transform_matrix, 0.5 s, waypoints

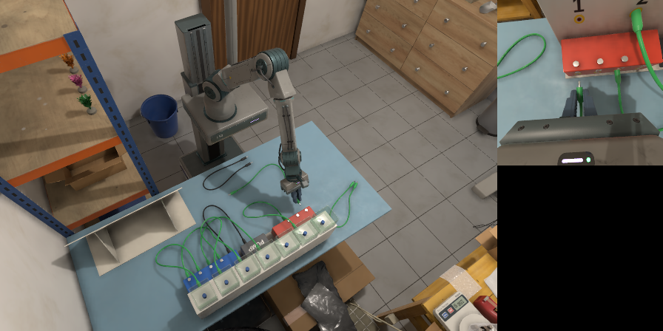R 638 57 74, 42 0 -91, -1 -100 0, 11. Base. Camera 1020 -444 1266, -45 29 -84, 52 85 2
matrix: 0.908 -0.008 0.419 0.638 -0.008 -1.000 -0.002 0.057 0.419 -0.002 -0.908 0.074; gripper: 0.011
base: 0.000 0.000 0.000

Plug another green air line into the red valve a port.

matrix: 0.909 0.000 0.416 0.645 0.000 -1.000 0.001 0.059 0.416 -0.001 -0.909 0.043; gripper: 0.000
